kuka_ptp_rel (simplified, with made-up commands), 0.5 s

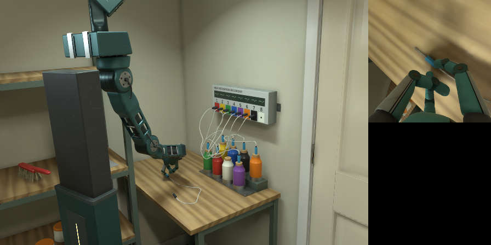R joints -2 19 54 73 -61 83, 533 167 41, 19 43 -88, -35 -81 -47, 29, tips 0 29 106, 17 10 153, -17 10 153. Torso joints 796. Base. Camera -727 -948 755, 77 59 -25, 60 -80 -5

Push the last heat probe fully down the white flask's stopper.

PTP_REL {A1 -0.48, A2 2.42, A3 -8.05, A4 3.36, A5 1.96, A6 -6.18}
GRIP(29.6)
